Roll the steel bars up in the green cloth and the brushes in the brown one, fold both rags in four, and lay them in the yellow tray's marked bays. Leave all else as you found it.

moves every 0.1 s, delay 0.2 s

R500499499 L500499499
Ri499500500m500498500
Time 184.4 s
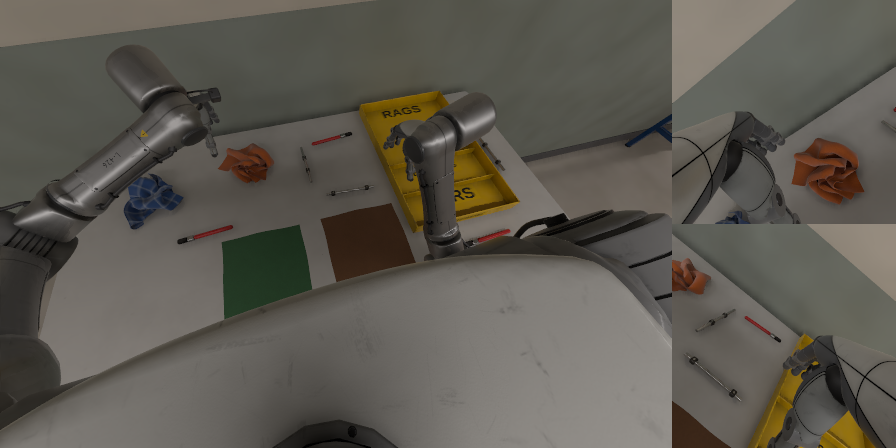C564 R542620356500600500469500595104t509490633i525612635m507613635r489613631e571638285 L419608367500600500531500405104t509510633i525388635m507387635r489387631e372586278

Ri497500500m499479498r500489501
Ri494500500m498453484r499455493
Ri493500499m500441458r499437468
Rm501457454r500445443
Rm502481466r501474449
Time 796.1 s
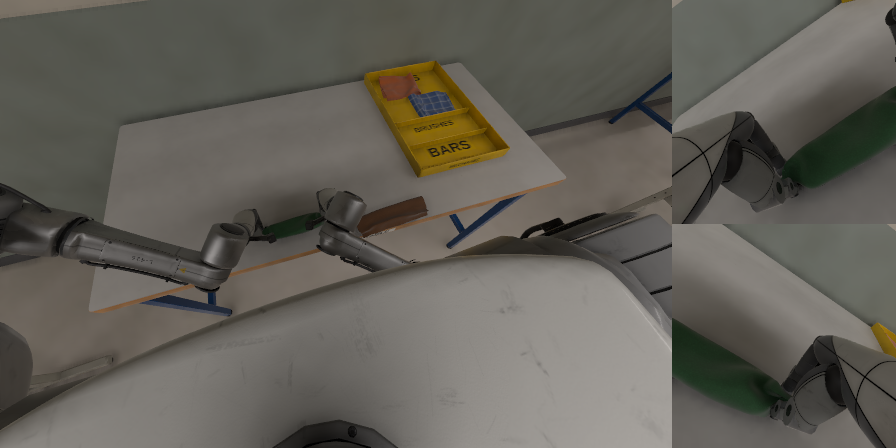C564 R491662336493600498472500596000t517538635i519553635m507548568r488546560e573641271 L441662320507600502528500404000t516464635i519448635m507451568r489453560e369568284

Rt506543477 Lt506455477
Rt506543477 Lt506455477
Rt506543477 Lt506455477
Rt506543477 Lt506455477
Rt506543477 Lt506455477
Rt506543477 Lt506455477
Rt506543477 Lt506455477
Rt506543477 Lt506455477
Rt506543477 L500500500t506455477
R500499500t506543477 L500500501t506455477
R500498501t506543477 L500499501499500500500t506455477
R501496502499500500500t506543477 L500497501t506455477
R501494502498500500500t506543477 L499495502498500500500t506455477
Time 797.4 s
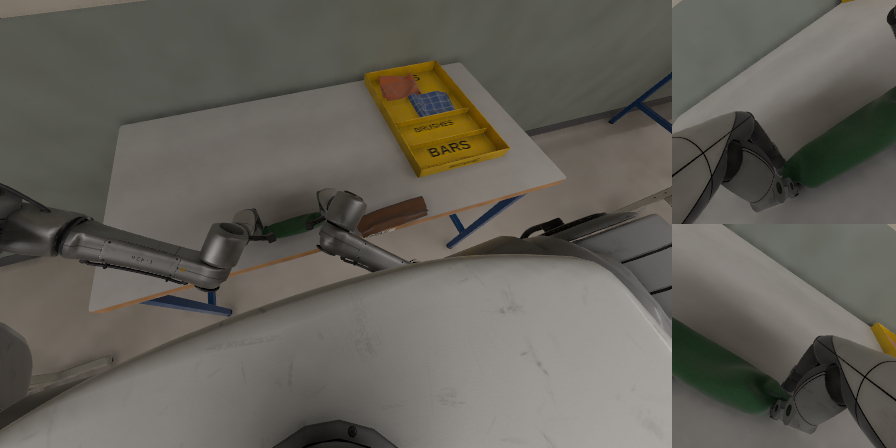C564 R491662336493600498472501596000t517538635i519553635m507548568r488546560e573641271 L441662320507600501528499404000t516463635i519448635m507451568r489453560e369568284

R501493502498500499500t506543477 L499493502498500500500t506455477
R501493501498500499500t506543477 L499493501498500499500t506455477
R501493500498500499500t506543477 L499493500498500499500t506455477
R502492500498500499500t506543477 L499492500497500499500t506455477
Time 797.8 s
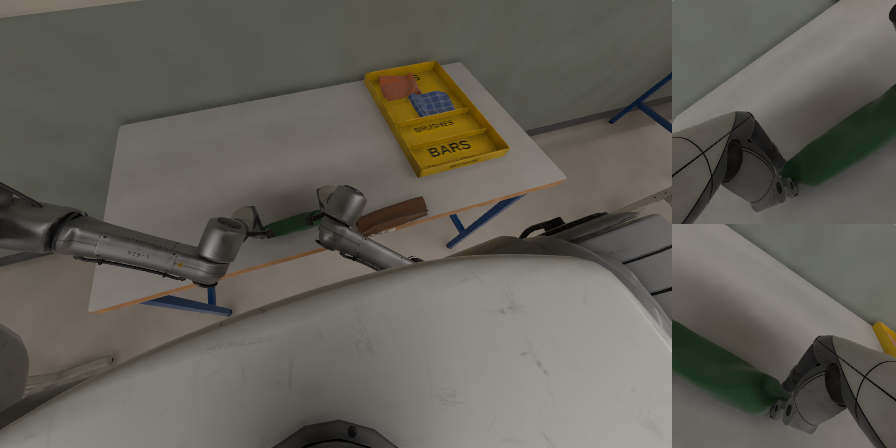C564 R491660337494600495473504596000t517538635i519553635m507548568r488546560e571641273 L441660321508600498528496404000t516463635i519448635m507451568r489453560e369565284

R502491500497499500500t506543477 L500492500t506455477e500487504
R502492500497500500500t506543477 L500492500498500500500t506455477e499488503
R501492500498500499500t506543477 L500492500498500500500t506455477e500491502
R501492500498500499500t506543477 L499492500497500499500t506455477e499489501
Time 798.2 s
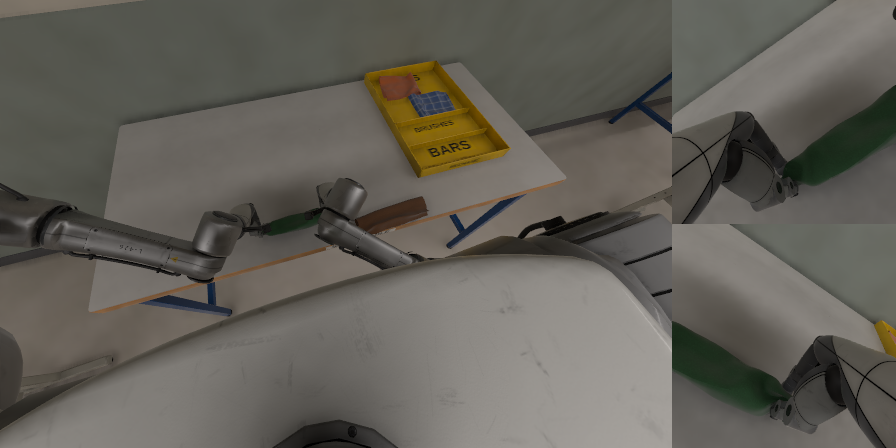C564 R491657337495599491472507596000t517538635i519553635m507548568r488546560e570641275 L440657321509600495528493404000t516463635i519448635m507451568r489453560e368561285

R501492500498500499500t506543477 L499492500497500499500t506455477
R501492500497500499500t506543477 L500492500t506456477
R501493500t506543477 L501492499498500500500t506456477
R501493500498500500500t506543477e497498509 L500493499497500499500t506456477
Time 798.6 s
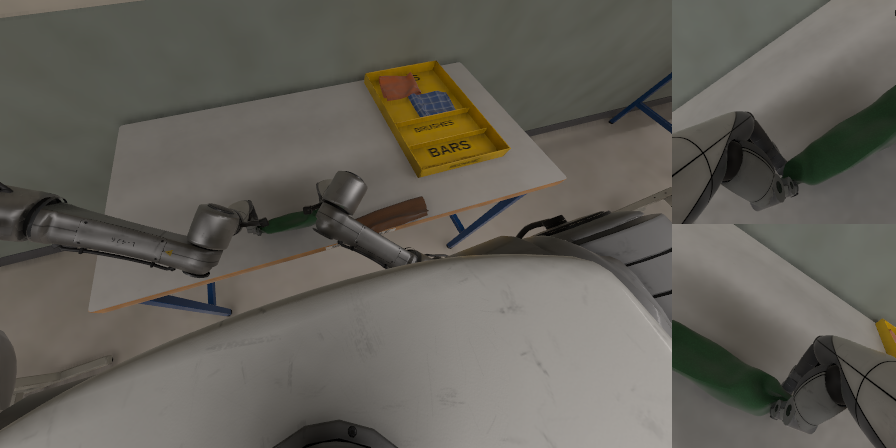C564 R491654337496599488473511596000t517538635i519553635m507548568r488546560e567641278 L440654321510599492528489405000t516463635i519447635m507451568r489453560e368557285

R501494500498500500500t506543477 L500494500t506456477
Rt506543477 L500495500499500500500t506456477
Rt506543477 L500497500t506456477
R501498499t506543477 Lt506456477
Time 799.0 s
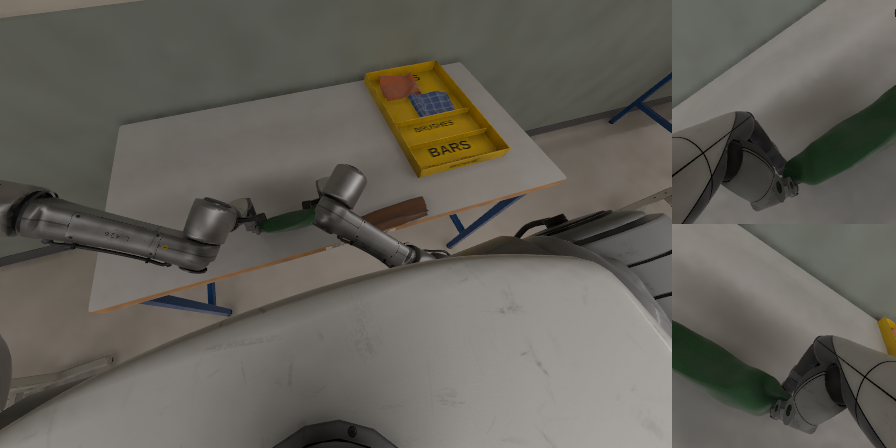C564 R491652337497599485473513595000t517538635i519553635m507548568r488546560e566640280 L440652321511599489528486405000t516463635i519447635m507451568r489453560e367554285

Rt506543477 Lt506456477
Rt506543477 Lt506456477
Rt506543477 Lt506456477
Rt506543477 Lt506456477
Rt506543477 Lt506456477
Rt506543477 Lt506456477
Rt506543477 Lt506456477
Rt506543477 Lt506456477
Rt506543477 Lt506456477
Rt506543477 Lt506456477
Rt506543477 Lt506456477
R501497500499500499500t506543477 L500496500t506456477
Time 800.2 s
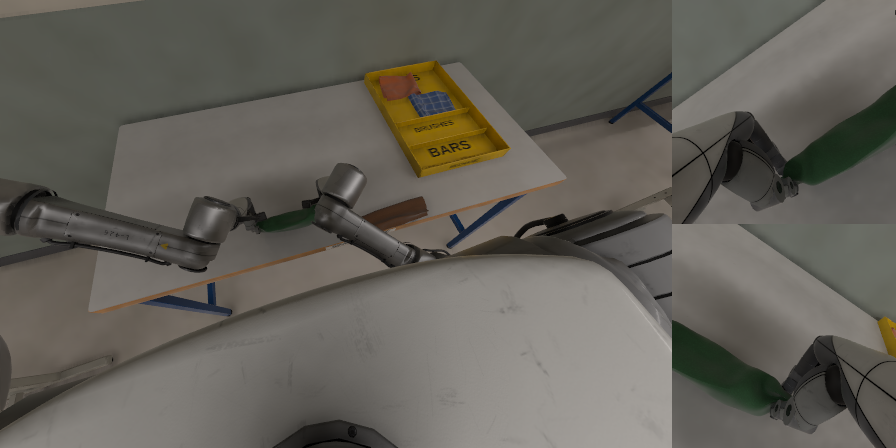C564 R491652337497599485473513595000t517539635i519553635m507548568r488546560e566640280 L440652321510599489528486405000t516463635i519447635m507451568r489453560e367554285

R500494501t506543477 L500494501t506456477
R499490503t506543477 L499491503499500500500t506456477
R500488504499500500500t506543477 L499488504t506456477
R500487504t506543477 L499486504498500499500t506456477
R500486504499500500500t506543477 L500486504t506456477
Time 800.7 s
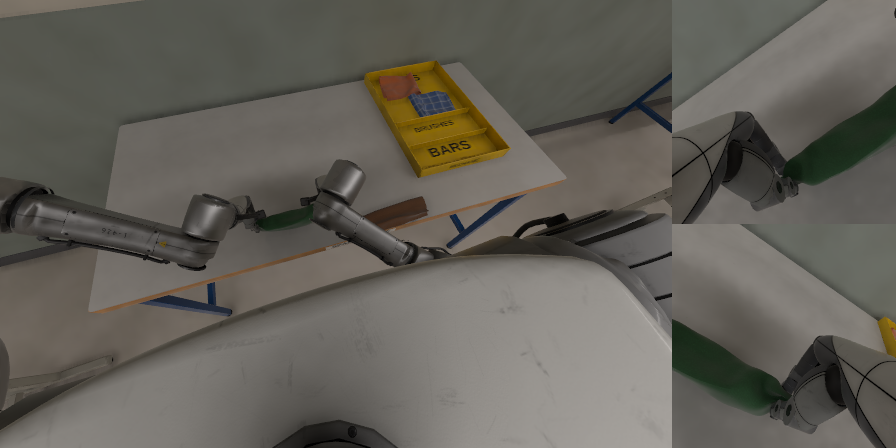C564 R491650338498599484473515595000t517539635i519553635m507548568r488546560e564640283 L440650322511599488528485405000t516463635i519447635m507451568r489453560e367551286

R499486505498499500500t506543477 L499486505t506456477
R499486505t506543477 L498486506499500500500t506456477e501482502
R499487506499500499500t506543477 L498487506498500500500t506456477
R499487507499500499500t506543477 L499487506t506456477
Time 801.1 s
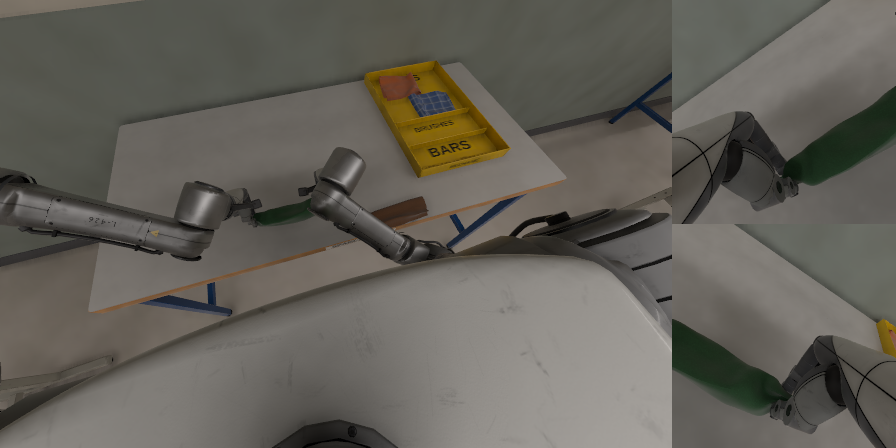C564 R490644340498598482472517595000t517539635i519553635m507548568r488546560e561639287 L439644324511598486528484405000t516463635i519447635m507451568r489453560e367545286

R499487507t506543477e495494518 L499487507499500500500t506456477
R499487507499500500500t506543477e499492521 L498487507t506456477
R499488507t506543477e500491521 L498487508499500500500t506456477
R499488507499500500500t506543477e499492519 L498488507499500500500t506456477
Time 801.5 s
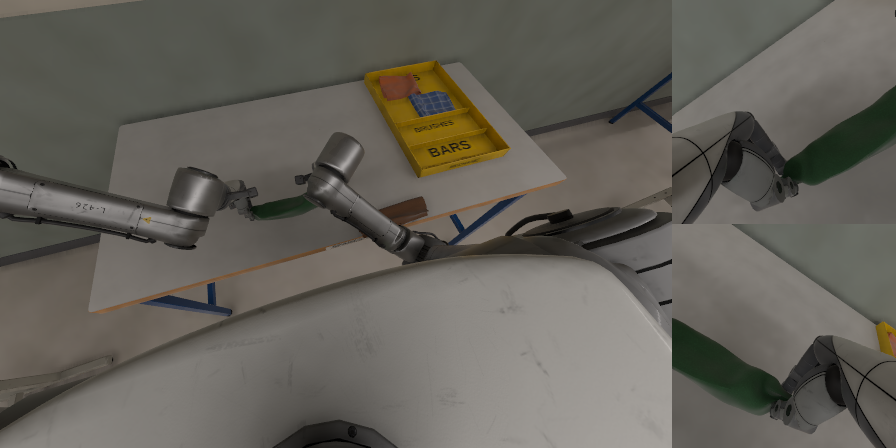C564 R490639343499598481472518594000t517539635i519553635m507548568r488546560e559637294 L438639327512598484528482406000t516463635i519447635m507451568r489453560e367539286

R499488507499500500500t506543477e496493516 L498488507499500499500t506456477
R500489506499500500500t506543477 L498489506499500499500t506456477
R499491504499500500500t506543477 L499491504499500500500t506456477
R500494502t506543477 L500494502t506456477
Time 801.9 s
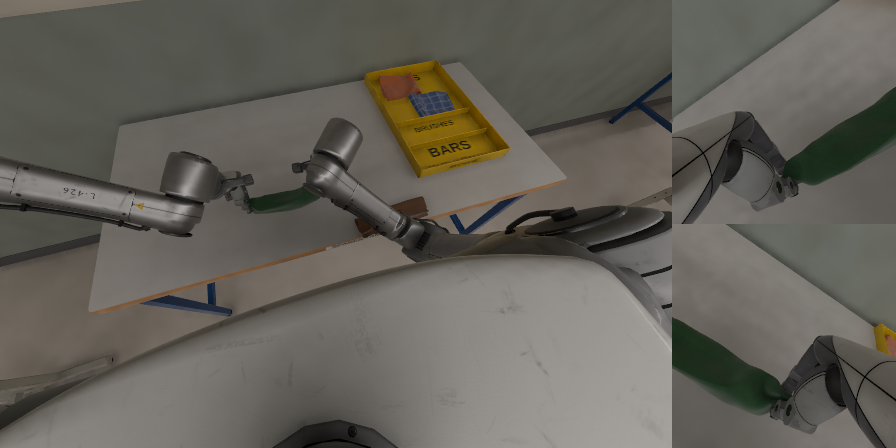C564 R489635346499598479473520594000t517539635i519553635m507548568r488546560e557634300 L437635331513598483528480406000t516463635i519447635m507451568r489453560e367534285

Rt506543477 Lt506456477
R501498500t506543477 Lt506456477
Rt506543477 Lt506456477
Rt506543477 Lt506456477
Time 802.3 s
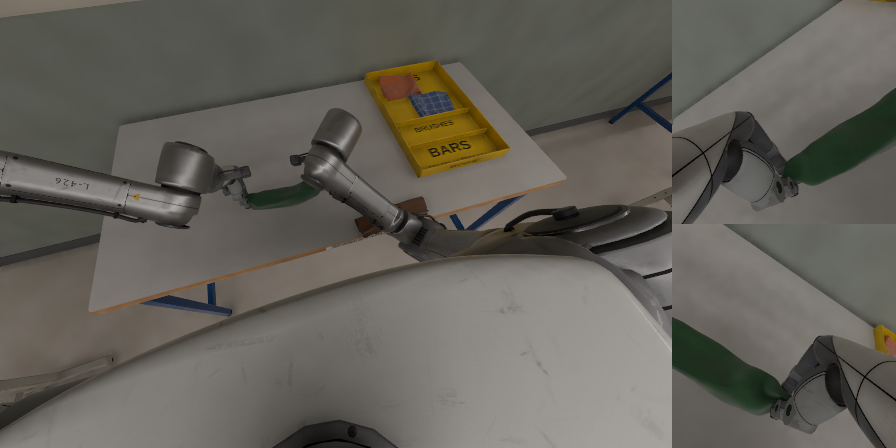C564 R488633347499598478473521594000t517539635i519553635m507548568r488546560e556633301 L437633332513598482528479406000t516463635i519447635m507451568r489453560e368533285

Rt506543477 Lt506456477
Rt506543477 Lt506456477
Rt506543477 Lt506456477
Rt506543477 Lt506456477
Rt506543477 Lt506456477 B500499500
Rt506543477 Lt506456477 B500498500
Rt506543477 Lt506456477
Rt506543477 Lt506456477 B500498500
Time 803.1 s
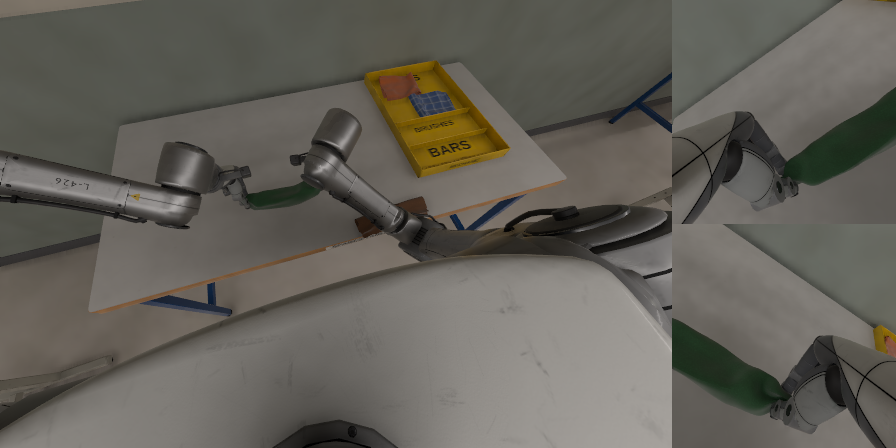C564 R489633347499598478473521594000t517539635i519553635m507548568r488546560e556633301 L437633332513598482528479406000t516463635i519447635m507451568r489453560e368533286

Rt506543477 Lt506456477 B500497500
Rt506543477 Lt506456477 B501497500
Rt506543477 Lt506456477 B501497500
Rt506543477 Lt506456477 B500496500
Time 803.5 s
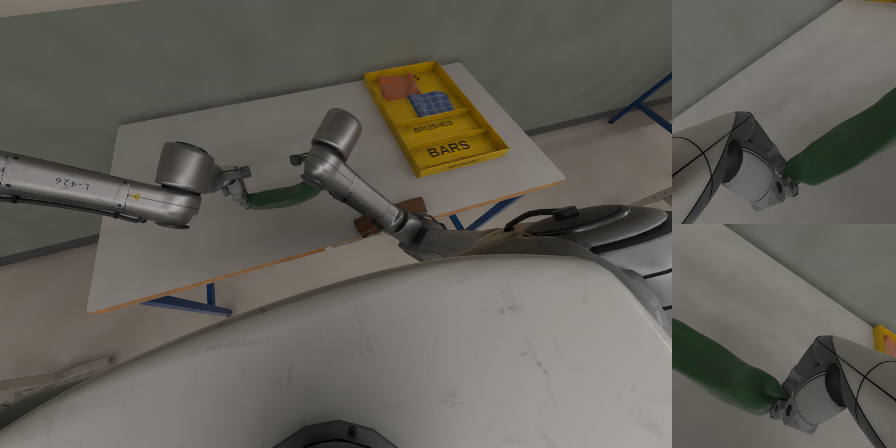C564 R489633347499598478473521594000t517539635i519553635m507548568r488546560e556633301 L437633332513598482528479406000t516463635i519447635m507451568r489453560e368533286

Rt506543477 Lt506456477 B500496500
Rt506543477 Lt506456477 B500496500
Rt506543477 Lt506456477 B501495500
Rt506543477 Lt506456477i509541472 B501495500
